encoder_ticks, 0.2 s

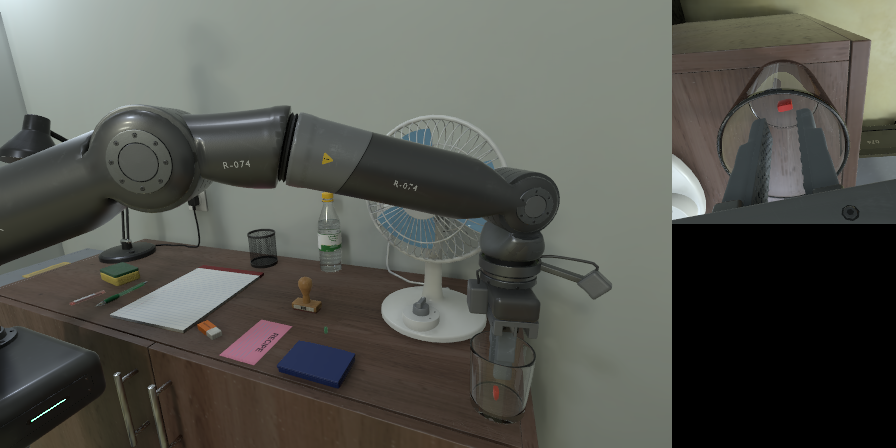R joints -28 65 1 40 -1 74 18, 752 373 71, 1 0 -100, 18 -98 0, 22. Camera 723 -80 383, -40 88 -27, 91 40 -4
1731,2787,2055,2508,2037,2893,2251,22

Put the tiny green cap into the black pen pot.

1731,2752,2056,2514,2037,2922,2252,30
